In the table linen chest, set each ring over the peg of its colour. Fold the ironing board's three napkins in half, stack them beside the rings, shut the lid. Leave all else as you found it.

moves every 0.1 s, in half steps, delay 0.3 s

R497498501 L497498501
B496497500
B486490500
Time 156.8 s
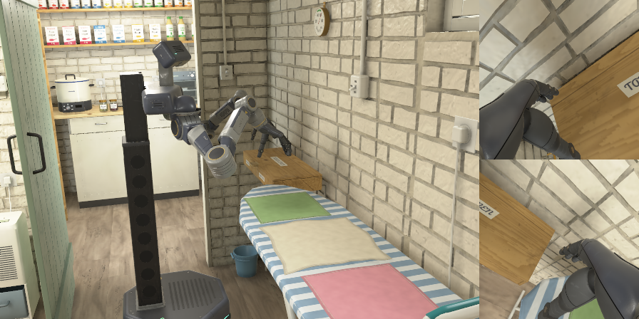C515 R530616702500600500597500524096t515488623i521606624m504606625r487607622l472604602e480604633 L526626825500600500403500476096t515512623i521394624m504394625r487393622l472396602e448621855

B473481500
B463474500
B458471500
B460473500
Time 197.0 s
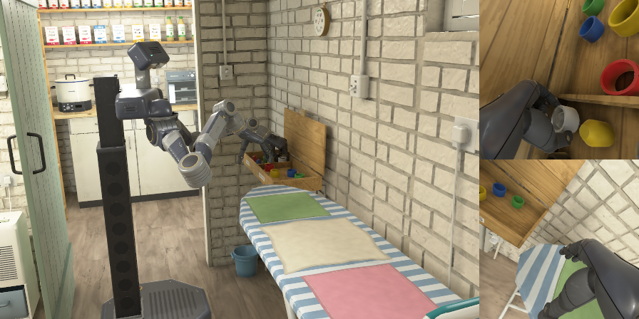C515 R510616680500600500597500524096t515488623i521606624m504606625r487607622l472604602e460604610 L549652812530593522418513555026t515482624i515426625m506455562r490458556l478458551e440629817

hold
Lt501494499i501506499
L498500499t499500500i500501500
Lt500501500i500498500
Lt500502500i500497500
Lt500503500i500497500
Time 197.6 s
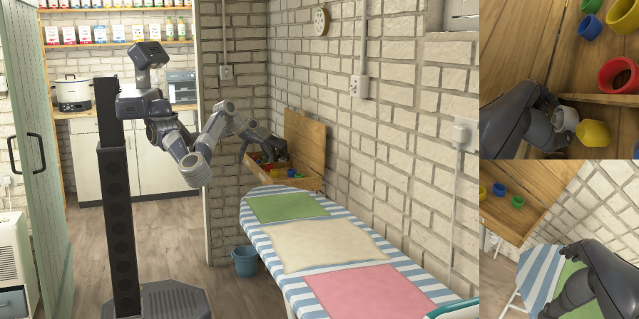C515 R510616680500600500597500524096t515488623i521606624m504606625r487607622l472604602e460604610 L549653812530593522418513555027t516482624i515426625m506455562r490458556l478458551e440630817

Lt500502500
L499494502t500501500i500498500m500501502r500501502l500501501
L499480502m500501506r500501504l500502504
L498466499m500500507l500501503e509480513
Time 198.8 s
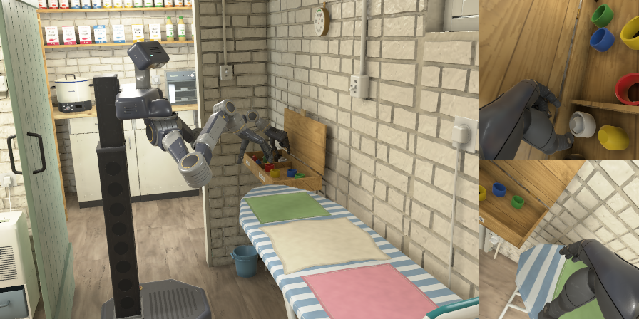C515 R510616680500600500597500524096t515488623i521606624m504606625r487607622l472604602e460604610 L549641810530593522418513555032t515486624i515421625m506456573r490460565l478460558e442625820

hold
L497500501
hold
L497500501
L497500501
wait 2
L498496499499486502500t500503500i500496500
L498494496500474504500
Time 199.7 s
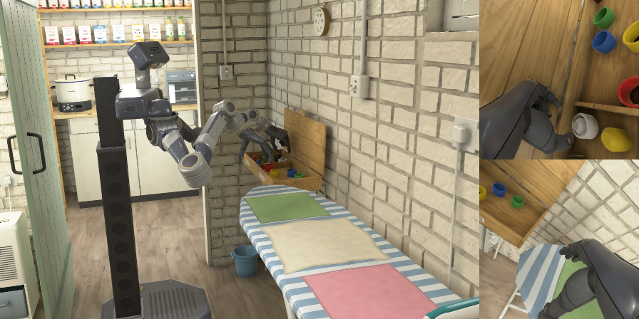C515 R510616680500600500597500524096t515488623i521606624m504606625r487607622l472604602e460604610 L549641810530593522418513555032t515486624i515421625m506456574r490460566l479460559e443624820

L497494493501468506500t500503500
L495494492501468503500
L494494491501468503500
L491496492500468504500
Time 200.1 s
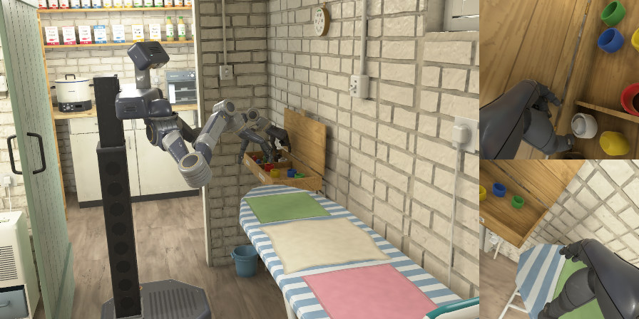C515 R510616680500600500597500524096t515488623i521606624m504606625r487607622l472604602e460604610 L549640810526594524412512547035t515488624i515418625m506456574r490460566l479460559e443624819

L490496489500468504500
L489496488501468503500
L488496485502468504500
L486496484501468506500
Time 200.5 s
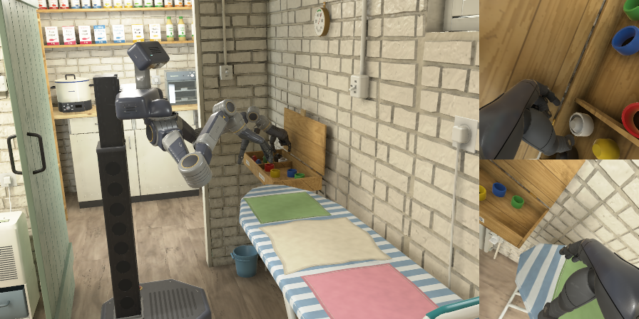C515 R510616680500600500597500524096t515488623i521606624m504606625r487607622l472604602e460604610 L547639808515594530403509521037t515489624i515417625m506456574r490460566l479460559e445624817

L486496482500468504500
L483498482500468504500
L483498482501468503500e521488482
L481498481501468503500e523486482
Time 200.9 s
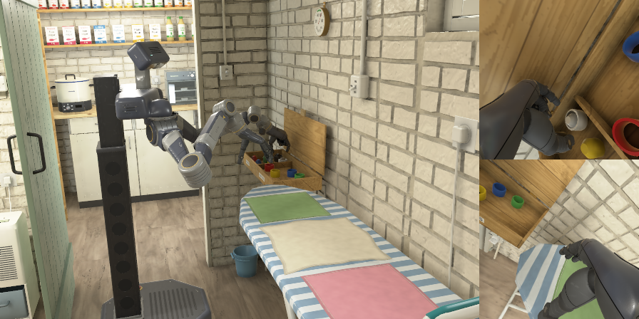C515 R510616680500600500597500524096t515488623i521606624m504606625r487607622l472604602e460604610 L545639805504594533400505496037t515489624i515417625m506456574r490460566l479460559e449624813

L480498478500468504500
L479500477501468506500
L477500476501470506500
L474506474500476504500
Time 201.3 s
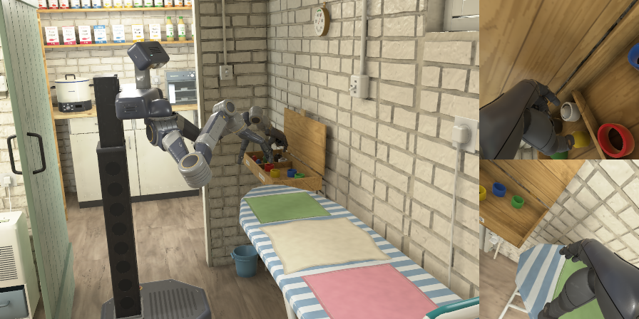C515 R510616680500600500597500524096t515488623i521606624m504606625r487607622l472604602e460604610 L541639801493594532404503472037t515489624i515417625m506456574r490460566l479460559e453622809

L466528464499486502500
L458550457
L470546472
L488530493
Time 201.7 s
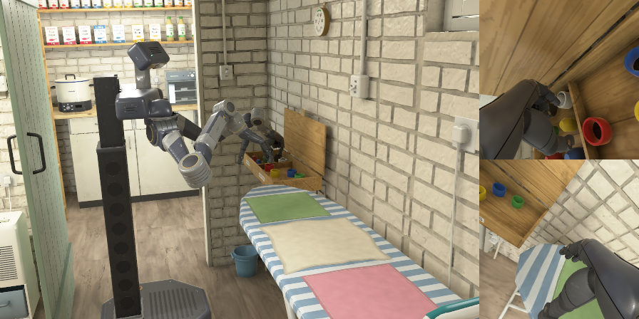C515 R510616679500600500597500524096t515488623i521606624m504606625r487607622l472604602e460604610 L535640795484594530412500453037t515489624i515417625m506456574r490460566l479460559e457621803

L497524501
L499524502
L499524502
L497520501
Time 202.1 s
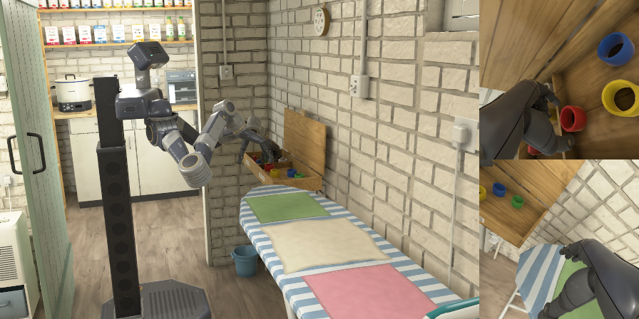C515 R510616679500600500597500524096t515488623i521606624m504606625r487607622l472604602e460604610 L531649789484594530412500452037t515489624i515417625m506456574r490460566l479460559e453628801

L496512502
hold
hold
hold
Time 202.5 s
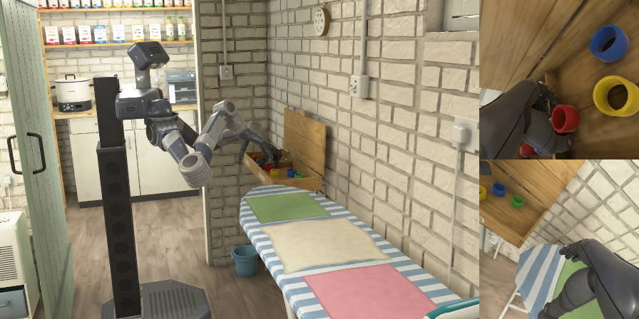C515 R510616680500600500597500524096t515488623i521606624m504606625r487607622l472604602e460604610 L531654789484594530412500452037t515489624i515417625m506456574r490460566l479460559e452630800

hold
hold
L499496502
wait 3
Lt500494500i500505500
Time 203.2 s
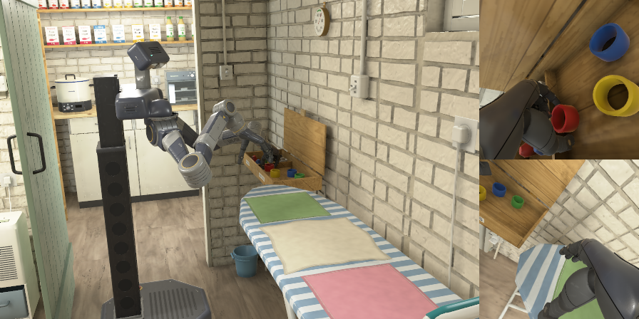C515 R510616680500600500597500524096t515488623i521606624m504606625r487607622l472604602e460604610 L531654790484594530412500452037t515489624i515417625m506456574r490460566l479460559e451630801

hold
Li500505500
Lt500496500i500505500
Lt500497500i500505500
Lt500497500i500501500
Li500503500
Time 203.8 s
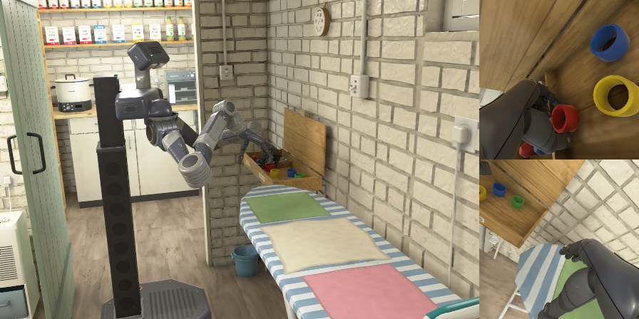C515 R510616680500600500597500524096t515488623i521606624m504606625r487607622l472604602e460604610 L531654790484594530412500452030t515484624i515422625m506456574r490460566l479460559e452630801

Lt501493499i501507499m500500498r500500498l500500498
Lt501489498i501512498m500500497r500500497
Lm500500497l501500497
Lt500488498i501512498m500500497r500500497
Lm500500497r500500497l501499498
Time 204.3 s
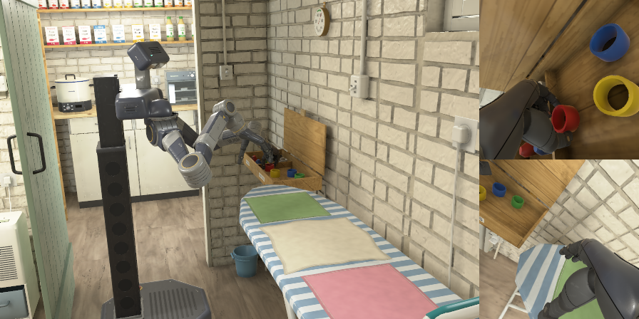C515 R510616680500600500597500524096t515488623i521606624m504606625r487607622l472604602e460604610 L531654790484594530412500452027t515482624i515424626m506456573r490460566l479460559e452630801

Lm500500497l500500498
Lm500500497r500500497l500500498
hold
L497482501m500500497r500499497l500499498
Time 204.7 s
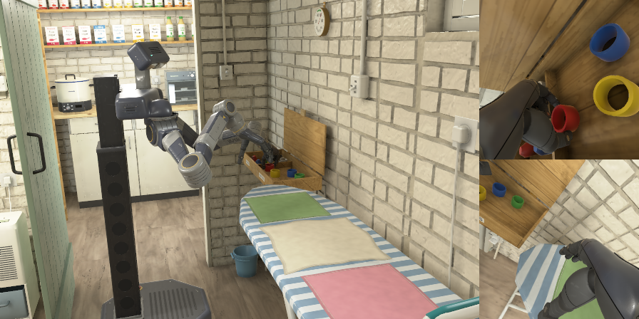C515 R510616680500600500597500524096t515488623i521606624m504606625r487607622l472604602e460604610 L531654790484594530412500452026t515481624i515425625m507456568r490460561l479460555e452630801

L497450501e519474507
L493430512500498500500m500500497r500499498l500499498
L484434533500496500500
L479454546500490500500
L478478547500478500500m500499499r500499499l500499499
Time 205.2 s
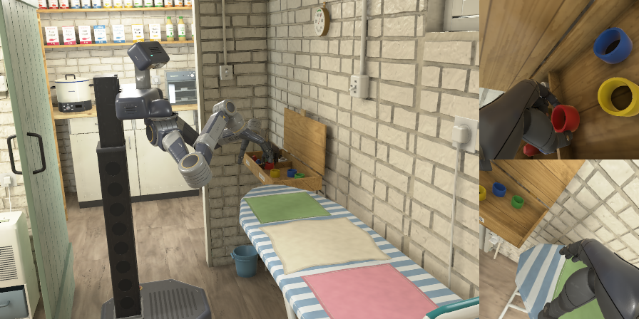C515 R510616680500600500597500524096t515488623i521606624m504606625r487607622l472604602e460604610 L531649790484594530412500452026t515481624i515425625m507456565r490459558l478459553e453628801

L478492547500470500500
L477496549500468500500
L475498551502466501500r499499499
L474498552502466501500
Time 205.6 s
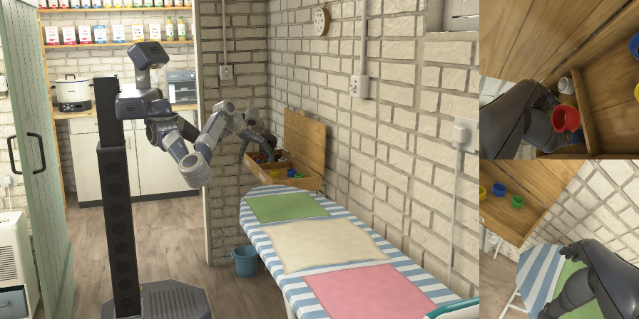C515 R510616680500600500597500524096t515488623i521606624m504606625r487607622l472604602e460604610 L527639797482594529415500447026t515481624i515425625m507456563r490459557l478459551e454624805

L474498552500468500500
L474498557500468500500
L472504560500476500500e486498522
L469518561500488500500e472510530
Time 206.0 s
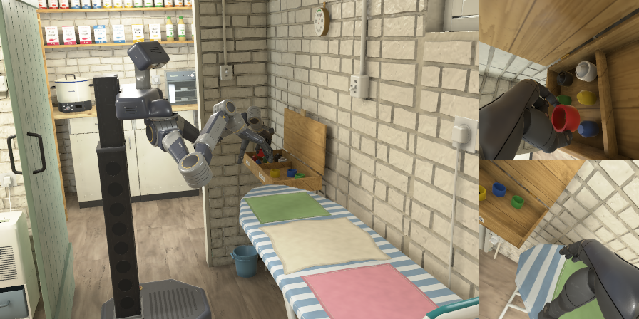C515 R510616680500600500597500524096t515488623i521606624m504606625r487607622l472604602e460604610 L522639809474594523434500425026t515481624i515425625m507455563r490458556l478458551e453624807

L475522548
L486512522
L497500505
hold
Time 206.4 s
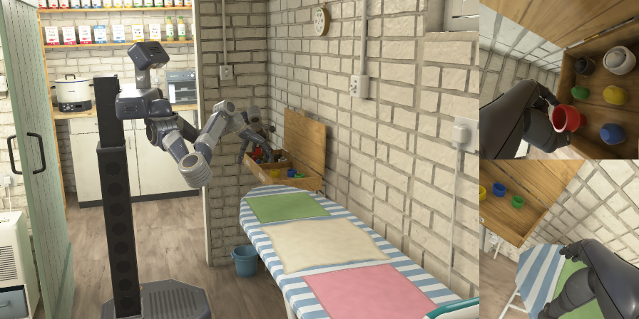C515 R510616680500600500597500524096t515488623i521606624m504606625r487607622l472604602e460604610 L516641821471594518448500415026t515481624i515425625m507455563r489458556l478458551e449625812

hold
L498502499
L496506500
L496510500
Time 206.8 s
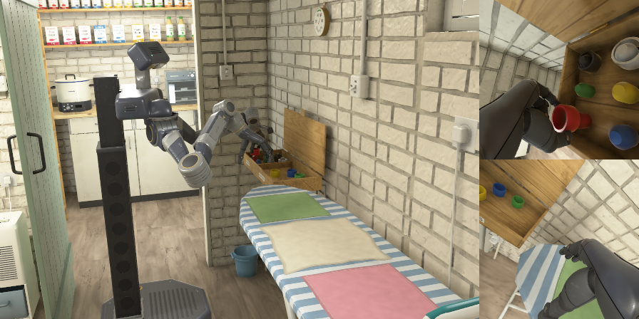C515 R510616680500600500597500524096t515488623i521606624m504606625r487607622l472604602e460604610 L514642824471594518448500415026t515481624i515425625m507455563r489458556l478458551e447626813

L496510500
L496510500
L497510501
L497510501
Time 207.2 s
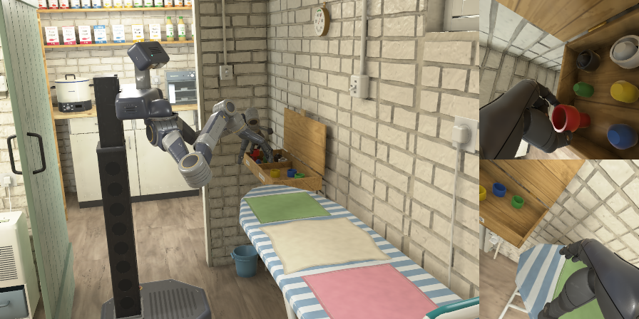C515 R510616680500600500597500524096t515488623i521606624m504606625r487607622l472604602e460604610 L514643824471594518448500415026t515481624i515425625m507455563r489458556l478458551e446627813

L497510501
L498510499
L500510500
L499510502
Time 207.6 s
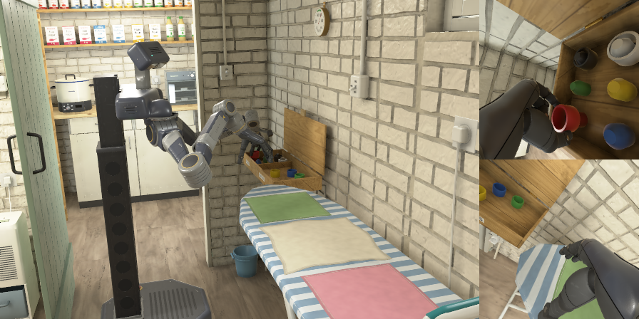C515 R510616680500600500597500524096t515488623i521606624m504606625r487607622l472604602e460604610 L514646824471594518448500415026t515481624i515425625m507455563r489458556l478458551e445628812

L497510501
L497510501
L497510501
L497510501
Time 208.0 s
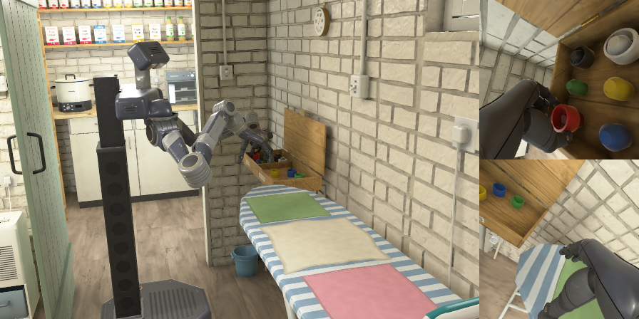C515 R510616680500600500597500524096t515488623i521606624m504606625r487607622l472604602e460604610 L514648824471594518448500415026t515481624i515425625m507455563r489458556l478458551e445629812

L498510499
L498510499
L498510499
L499508502t502489499r500499500
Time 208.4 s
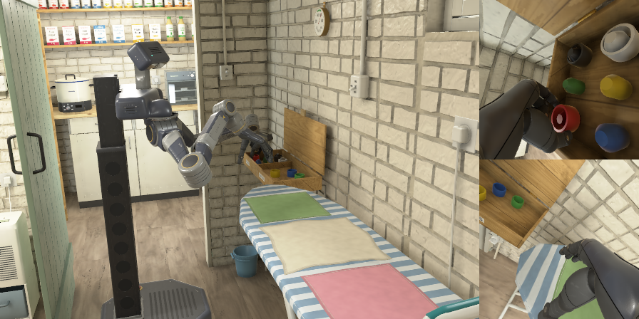C515 R510616680500600500597500524096t515488623i521606624m504606625r487607622l472604602e460604610 L514651824471594518448500415026t515481624i515425625m507455563r489458556l478458551e444631812

hold
L498500499
hold
hold
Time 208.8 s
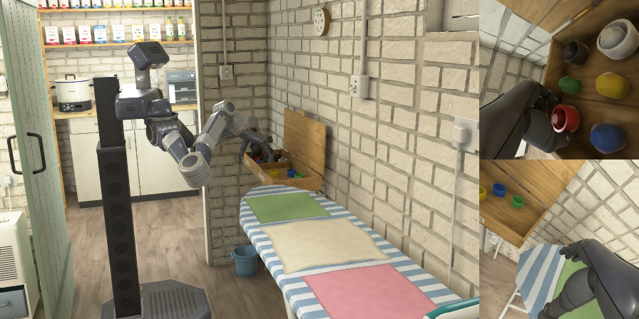C515 R510616680500600500597500524096t515488623i521606624m504606625r487607622l472604602e460604610 L514653824471594518448500415026t514481624i515425625m507455563r489457556l478458551e443632811

hold
hold
hold
hold
Lt501492499i501508499
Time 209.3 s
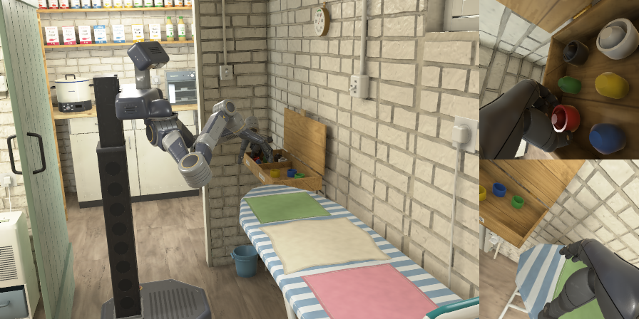C515 R510616680500600500597500524096t515488623i521606624m504606625r487607622l472604602e460604610 L514654824471594518448500415026t515481624i515425625m507455563r490457556l478458551e443632811

Lt500498500i500502500
Lt500501500i500499500
Lt500502500i500498500
Lt500503500i500497500
Lt500503500
